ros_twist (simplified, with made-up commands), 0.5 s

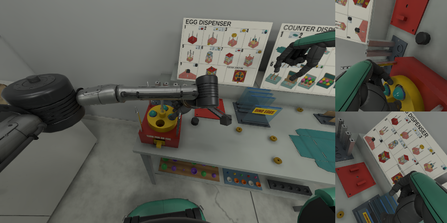R 454 -440 1086, -2 1 -100, 96 27 -2, 23, tips 15 21 124, 15 73 125, 7 43 74, -10 40 66, -21 39 59. L 446 -70 929, 9 56 -83, -89 42 18, 21, tips 15 -21 124, 15 -72 126, 6 -43 74, -10 -40 65, -21 -40 59. Base. Head -6 41. Camera 137 -9 1294, 66 -8 -75, -11 -99 1

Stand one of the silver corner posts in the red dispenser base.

right_twist: {linear: {x: 0.000, y: 0.000, z: 0.000}, angular: {x: 0.00, y: 0.00, z: 0.00}}
right_gripper: {position: 0.023}
right_thumb: {thumb_x: 0.000, thumb_y: 0.000, thumb_z: 0.000}
right_index: {index_x: 0.000, index_y: 0.000, index_z: 0.000}
right_middle: {middle_x: 0.000, middle_y: 0.000, middle_z: 0.000}
right_ring: {ring_x: 0.000, ring_y: 0.000, ring_z: 0.000}
right_little: {little_x: 0.000, little_y: 0.000, little_z: 0.000}
left_twist: {linear: {x: 0.014, y: 0.002, z: 0.144}, angular: {x: -0.04, y: 0.02, z: 0.01}}
left_gripper: {position: 0.023}
left_thumb: {thumb_x: 0.000, thumb_y: 0.002, thumb_z: -0.002}
left_index: {index_x: 0.000, index_y: -0.003, index_z: 0.000}
left_middle: {middle_x: 0.000, middle_y: 0.000, middle_z: 0.000}
left_ring: {ring_x: 0.000, ring_y: 0.000, ring_z: 0.000}
left_little: {little_x: -0.001, little_y: 0.002, little_z: 0.002}
cmd_vel: {linear: {x: 0.000, y: 0.000}, angular: {z: 0.000}}
head: {pan: 0.00, tilt: 0.00}
